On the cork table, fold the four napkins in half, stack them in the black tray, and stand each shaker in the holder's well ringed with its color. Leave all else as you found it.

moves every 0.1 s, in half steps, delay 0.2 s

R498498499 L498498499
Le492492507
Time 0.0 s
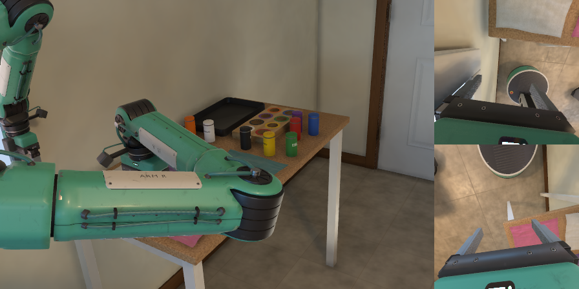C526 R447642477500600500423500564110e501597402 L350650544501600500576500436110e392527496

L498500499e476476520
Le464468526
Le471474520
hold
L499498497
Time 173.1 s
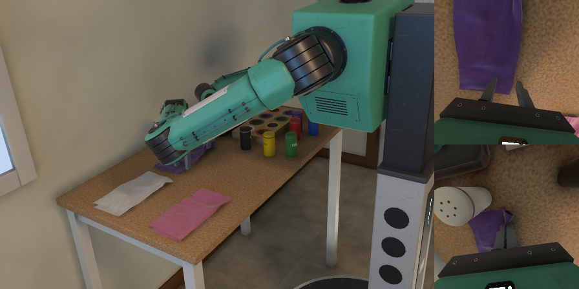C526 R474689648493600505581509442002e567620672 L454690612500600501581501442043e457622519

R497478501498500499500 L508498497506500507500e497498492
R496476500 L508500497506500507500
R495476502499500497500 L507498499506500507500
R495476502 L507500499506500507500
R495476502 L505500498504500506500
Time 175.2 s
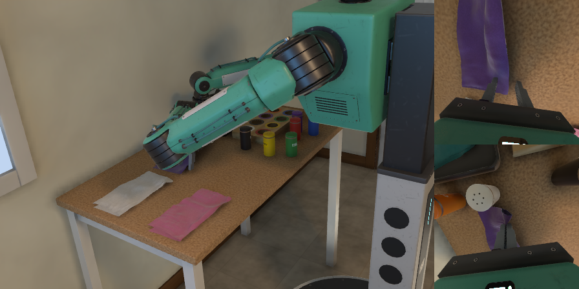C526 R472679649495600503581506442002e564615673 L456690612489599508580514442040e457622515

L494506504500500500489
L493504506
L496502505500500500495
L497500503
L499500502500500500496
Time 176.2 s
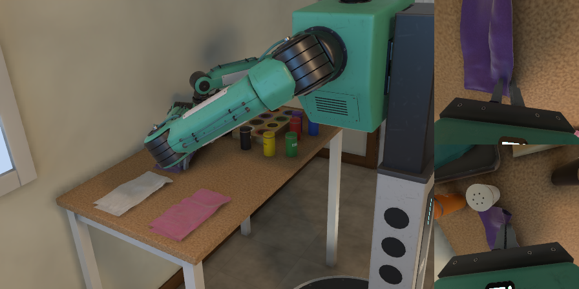C526 R472679649495600503581506442002e564615673 L454692614489599508580513442016e457623517

L497498503502500501497
L497498503
L497498503500500500495
L497498503
hold
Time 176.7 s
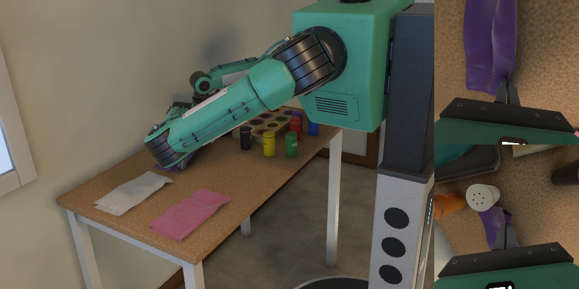C526 R472679649495600503581506442002e564615673 L452691615489599508580514442002e457622518

L498502499
hold
hold
hold
L499500497498500499500
R501496498 L497494497
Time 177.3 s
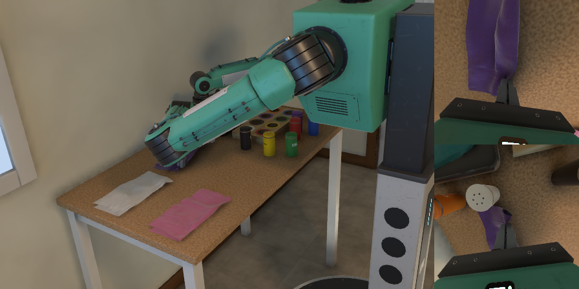C526 R472679649495600503581506442002e564615673 L452691616489599508580514442002e457622519

R500494500 L495484498497500497500
R500492500 L495476498
R500490500 L494468499499500497500
R500488500502500501500 L494464499499500497500
R499486502 L493462501497500497500
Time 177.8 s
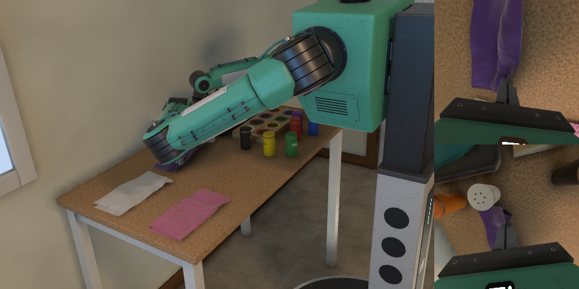C526 R471678649495600503581506442002e564615673 L450687616492599507581511442002e456620519

R499486502501500503500 L492462503
R497484503 L489460504498500499500
R495478502 L489460504
R492470503 L488458508
R489466506502500501500 L485454509
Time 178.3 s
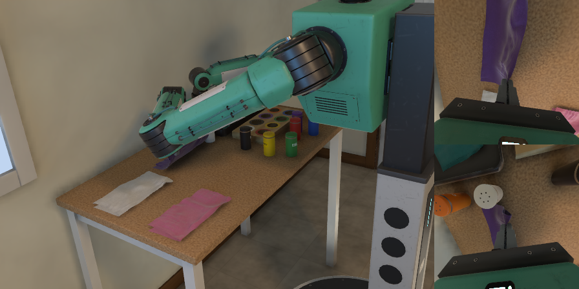C526 R470673650494600504581508442002e563613674 L447676617493600505581508441002e454616520

R487460509 L482452510
R487456509 L482450510e491470516
R486456511 L482448510
R486454511501500503500 L484450510
R483450512 L483446514
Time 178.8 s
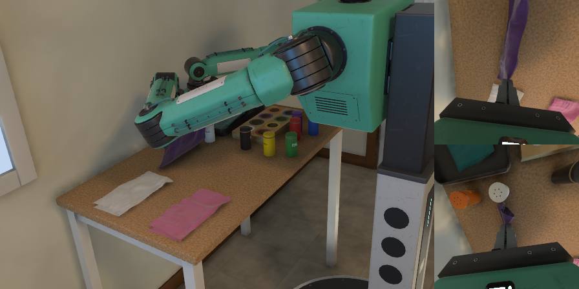C526 R466664653493600505581508442002e560608674 L443664619493600505581508441002e452609523

R483446512500500500500e478466499 L481442513
R481438513 L480438515
R478434514 L477434516
R477432516 L477432516
R479434517 L480434515
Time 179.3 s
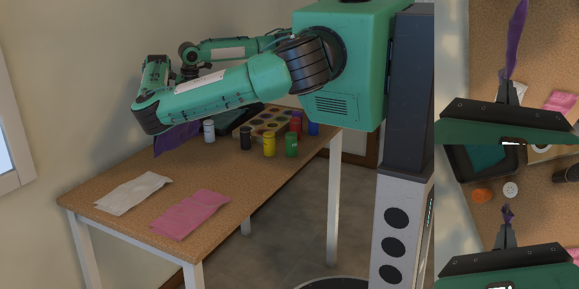C526 R461649657493600505581509442002e556600674 L437649624493600505581508441002e450601528

R480438515 L480438515
R483446512 L483448512
R488458508 L490462508
R494474504 L494474504
R499486502
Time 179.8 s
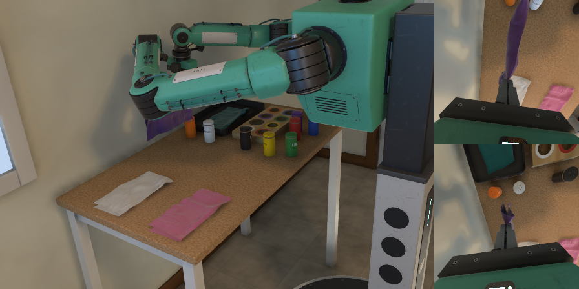C526 R455634661493600505581509442002e551592673 L431634628493600505581508441002e450593533

R502494501
L503498499
hold
hold
hold
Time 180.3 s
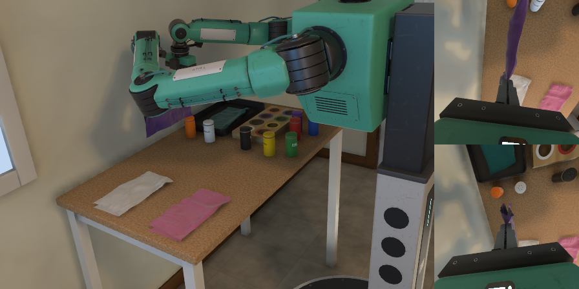C526 R455633661493600505581509442002e551591673 L431633628493600505581508441002e450592533

B500495500
B501487500
B502476500
B502466500
B502456499
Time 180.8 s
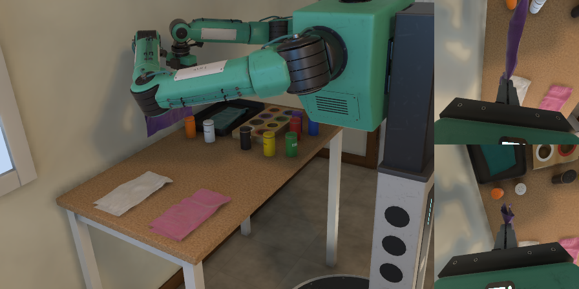C526 R458633666493600506581509442002e553591677 L434633633494600506581508441002e452592538

B503449499
B504442499
B504437499
B504434499
B504432499
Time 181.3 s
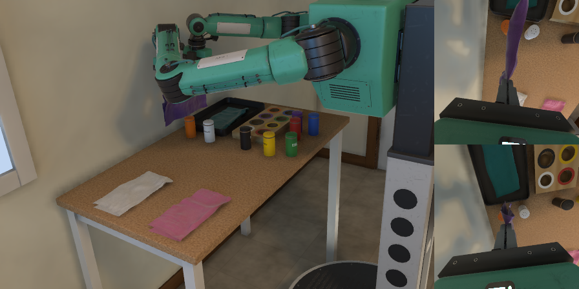C526 R475633692493600505581509442002e569591701 L451633659493600505580508441002e468592562

B504431499
B504433499
R502498496 B504435499
B504441499
B503446499
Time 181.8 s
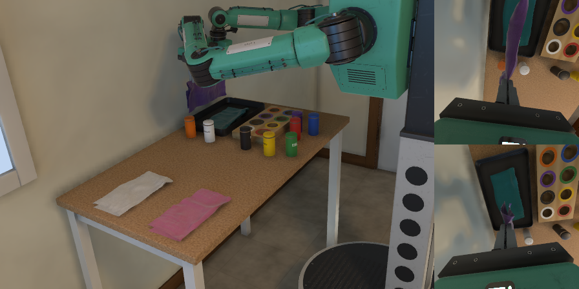C526 R494633720493600505580509441002e589591731 L470633687493600505580508441002e487592592

B503454499
L500498496 B502463500
B502473500
B501483500
B501493499
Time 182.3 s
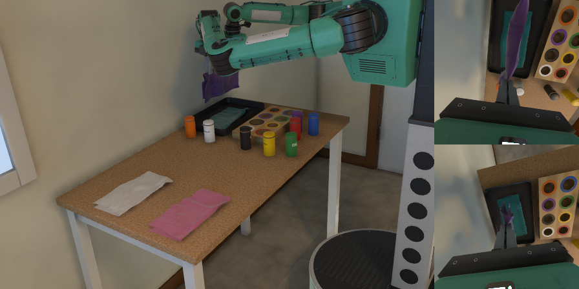C526 R507633740493600505580509441002e602591750 L482633707493600505580508441002e500592611

hold
hold
hold
hold
hold
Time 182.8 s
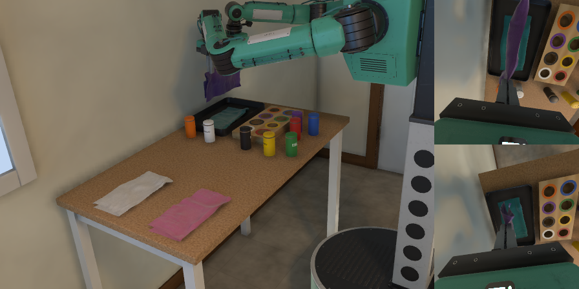C526 R507633740493600505580509441002e603591752 L483634708493600505580508441002e501592613

L503498499
hold
hold
hold
hold
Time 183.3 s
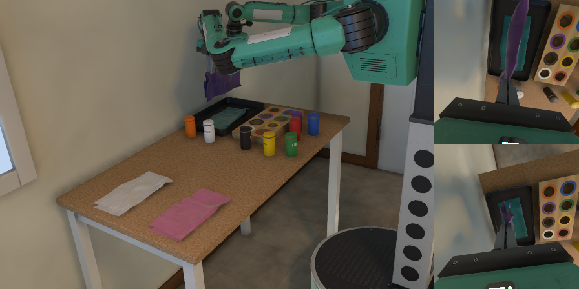C526 R507633741493600505580509441002e603591752 L483633708493600505580508441002e501592613

hold
R494504504502500501500 L494504504
R484512510501500503500 L484512510501500503500
R469522519503500503500 L471524520503500503500
R461532528503498503500 L463532525503498503500
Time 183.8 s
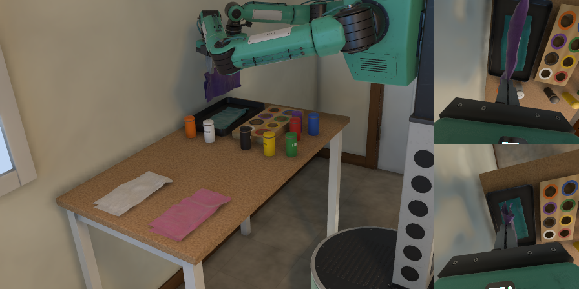C526 R505635742492600506580510441002e602591751 L481635710492600506580509441002e501593615

R456538530503498503500 L456538529503498503500
R458542529503500503500 L458542529503500503500
R465540524503500503500 L467542525503500503500
R474538519505500504500 L476538515502500505500
R486534511505500504500 L485534509502500505500
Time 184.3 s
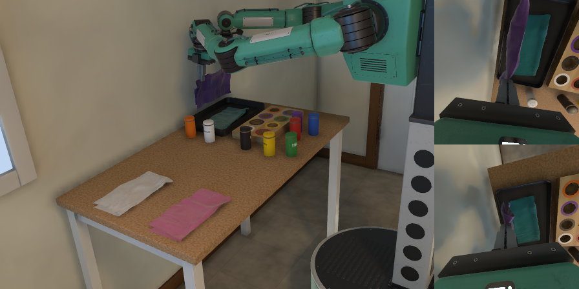C526 R494645749490599507580512442002e594592742 L470646717491599507580512442002e506594623

R495532506503500503500 L496532505503500503500
R498532504502500505500 L498532504503500503500
R499534502 L497532501503500503500
R499532502503500503500 L497530501503500503500
R498530499 L500528500503500503500
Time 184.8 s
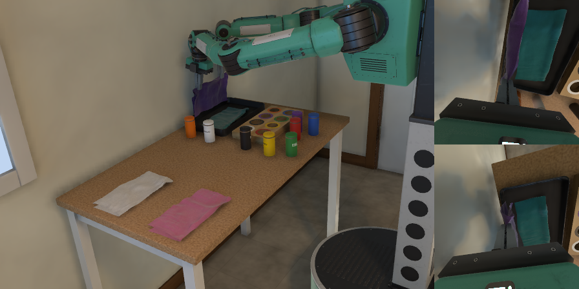C526 R491654752487599510580516442002e592596739 L468655718487599509580516442002e508598625

R501526498503500503500 L500526500503500503500
R503522499 L503524499503500503500
R505516498503500503500 L505518498503500503500
R509514495503500503500 L509514495503500503500
R512512492502500505500 L513512491503500503500
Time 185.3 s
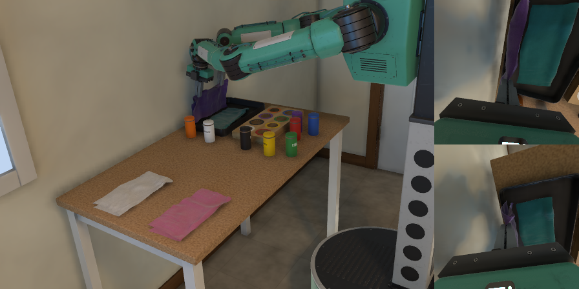C526 R491662752484598512580520443002e593600738 L467663719484598512579520442002e509602624

R516510490502500505500 L517510486503500503500
R518510489503500503500e516508514 L520510485503500503500e493508481
R519512487503500503500 L520510485503500503500
R519512487503500503500 L519512487503500503500
R520514485503500503500 L520514485505500504500
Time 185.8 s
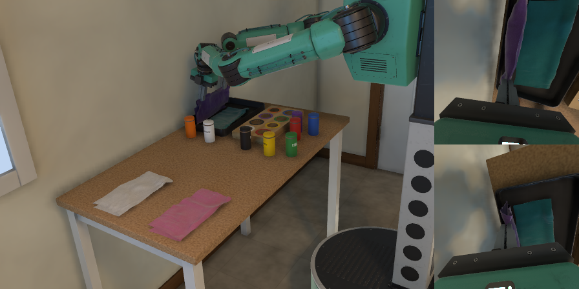C526 R495666749480597514579525443002e598603743 L472666716481597514579524443002e507605618

R522516486504500506500 L522516486504500506500
R522516486504500506500 L523516484504500506500
R522518486503500503500 L523516484
R520518485503500503500 L523518484503500503500
R520518485504500506500 L523518484504500506500
